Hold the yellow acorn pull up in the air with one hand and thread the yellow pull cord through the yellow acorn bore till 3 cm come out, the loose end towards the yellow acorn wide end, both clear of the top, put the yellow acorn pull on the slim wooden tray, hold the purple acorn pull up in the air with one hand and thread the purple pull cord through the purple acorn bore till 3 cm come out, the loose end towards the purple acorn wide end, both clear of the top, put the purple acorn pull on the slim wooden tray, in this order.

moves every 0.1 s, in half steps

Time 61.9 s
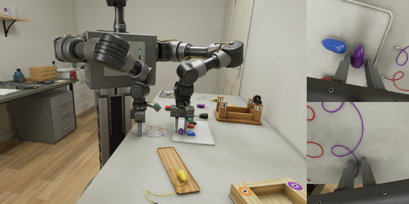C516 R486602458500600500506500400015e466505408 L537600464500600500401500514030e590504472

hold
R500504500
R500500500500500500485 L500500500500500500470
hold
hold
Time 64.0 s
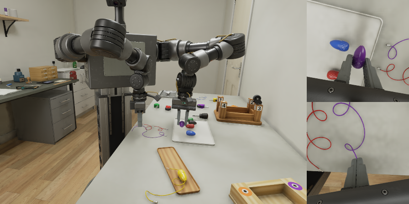C516 R487588457502600501510500400000e464495407 L537587461496600499402497517023e592495475

R505402490503478490500e457416480 L503424454491520521500
R507396486505470486500e438418471 L501426442486526529500
R511390481507460480500 L498424430482532535500
R513392475507454476500 L492426424476538541500
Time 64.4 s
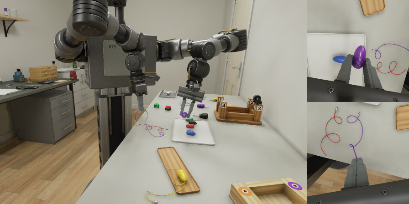C516 R489567454513599506533501405000e452478402 L537572449475596492409480537023e600489489

R514392471504448472500 L488426421471542546500
R516396467502444470500 L484430421465544548500
R518398463500442466500 L480430421459542548500e520524539
R520404459498444464500 L474432423455540549500
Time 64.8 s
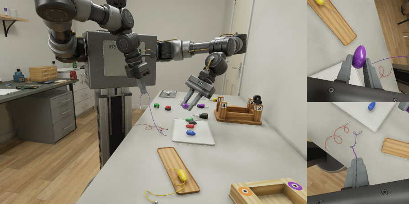C516 R492545447531594516566491425000e431470394 L534558433441579482435467568023e605492499

R519408455496444462500 L470432424451536547500
R521412449494446462500e400502476 L464436424446532545500
R523416445492446460500e409506481 L462440424444528545500
R525416441488448457500 L456440426442524545500
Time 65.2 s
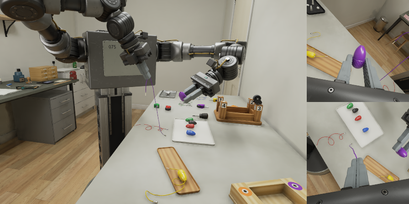C516 R496528437547584527583468455000e411470389 L527544418416548474461481590023e606501499

R524420437485450455500 L452444427440520545500
R524426431483452453500 L448448429440516543500
R526432426481454453500 L450454435442512541500
R526438426481458455500 L455460444452506535500
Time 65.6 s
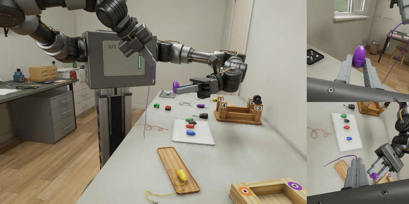C516 R501513422561570536578438488000e398474387 L518534404405511472473510596023e602515491

R526442430482464457500 L461468456460504528500
R523452441482470461500 L470476468471502522500
R517464451484476469500 L479486479479500515500
R512476465489484479500 L485492489488500509500
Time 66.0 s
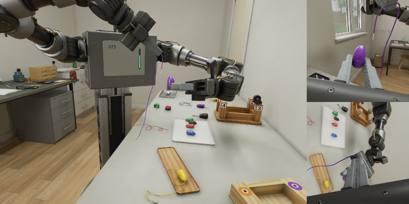C516 R505504411569559542561421510000e394478385 L512530397404493473472525593023e596525484

R509484477493490486500
R505492490498496492500
hold
hold
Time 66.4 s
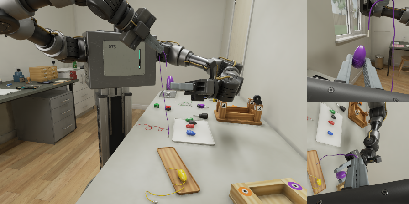C516 R506502409571556543556418513000e394479385 L512529397404492473472526592023e595526483

hold
hold
hold
hold
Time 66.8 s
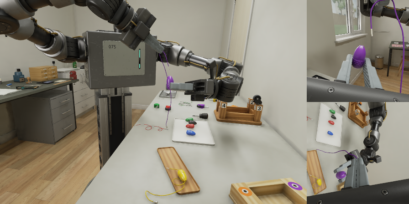C516 R506502409571556543556418513000e394479385 L512529397404492473472526592023e595526483

hold
hold
hold
hold
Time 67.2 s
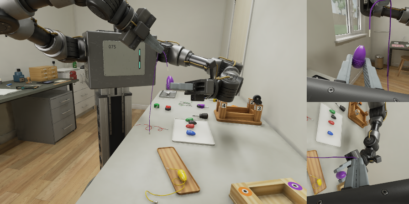C516 R506503409571556543556418513000e394479385 L512529397404492473472526593023e595526483

hold
hold
hold
hold
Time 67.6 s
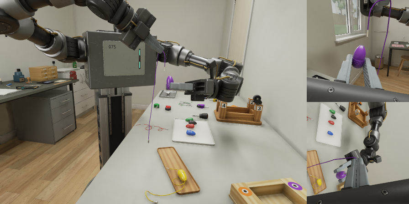C516 R506503409571556543556418513000e394479385 L512529397404492473472526593023e595526483

hold
hold
hold
hold
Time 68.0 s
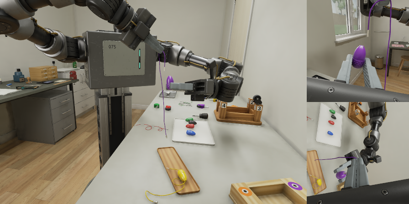C516 R506503409571556543556418513000e394479385 L512529397404492473472526593023e595526483

hold
hold
hold
hold
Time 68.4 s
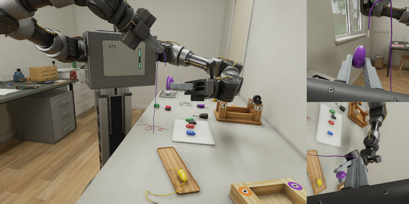C516 R506503409571556543556418513000e394479385 L512529397404492473472526593023e595526483

hold
hold
hold
hold
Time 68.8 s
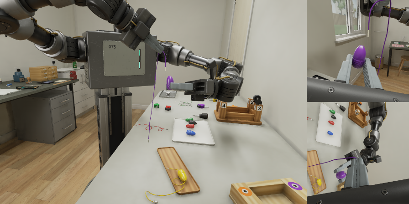C516 R506503409571556543556418513000e394479385 L512529397404492473472526593023e595526483

hold
hold
hold
hold
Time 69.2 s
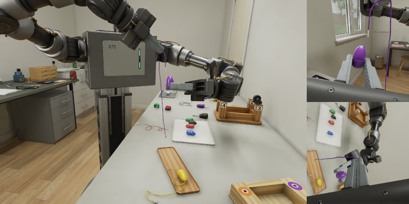C516 R506503409571556543556418513000e394479385 L512529397404492473472526593023e595526483

hold
hold
hold
hold
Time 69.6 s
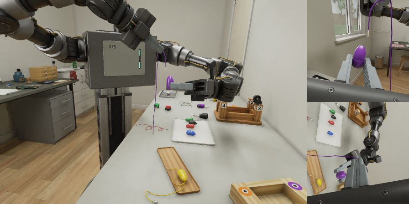C516 R506503409571556543556418513000e394479385 L512529397404492473472526593023e595526483

hold
hold
hold
hold
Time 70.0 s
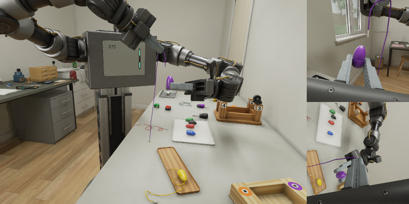C516 R506503409571556543556418513000e394479385 L512529397404492473472526593023e595526483

hold
hold
hold
hold
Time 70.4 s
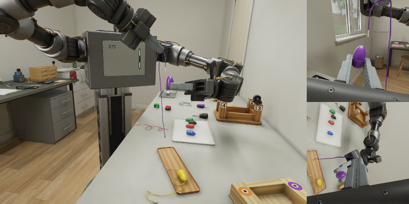C516 R506503409571556543556418513000e394479385 L512529397404492473472526593023e595526483

hold
hold
hold
hold
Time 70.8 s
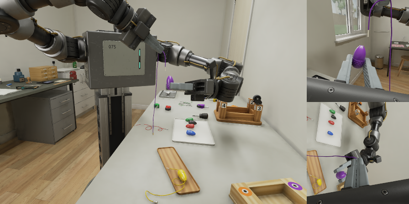C516 R506503409571556543556418513000e394479385 L512529397404492473472526593023e595526483

hold
hold
hold
hold
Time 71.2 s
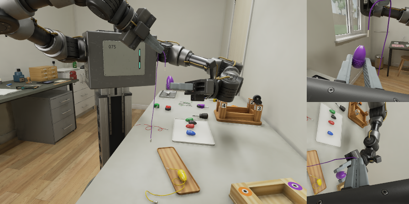C516 R506503409571556543556418513000e394479385 L512529397404492473472526593023e595526483

hold
hold
L498500502504500502500
L494500506510498501500
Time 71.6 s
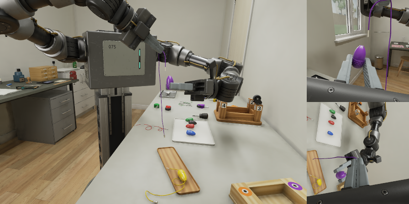C516 R506503409571556543556418513000e394479385 L512529397404492473472524593023e595526483

L491500513518498503500
L489498517524498503500
L491494517522500503500
L493490510514500503500
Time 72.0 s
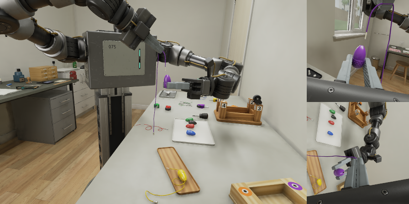C516 R506502409571556543556418513000e394479385 L510529400405495471470509595023e597526486

L496490506508500502500
L498492502
hold
hold
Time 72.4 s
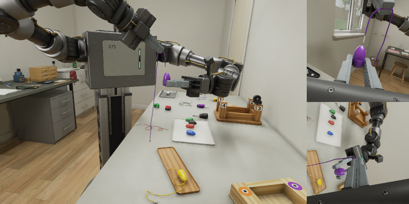C516 R506503409571556543556418513000e394479385 L509527401405495471470507595023e597525486

hold
hold
hold
hold
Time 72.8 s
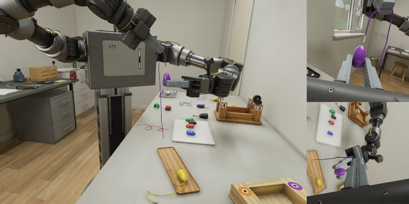C516 R506503409571556543556418513000e394479385 L509527401405495471470507595023e597525486

hold
hold
hold
hold
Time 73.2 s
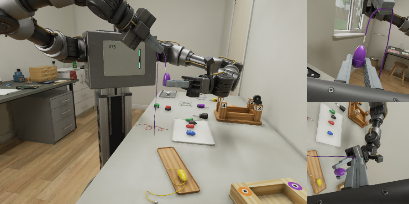C516 R506503409571556543556418513000e394479385 L509527401405495471470507595023e597525486

hold
hold
hold
hold
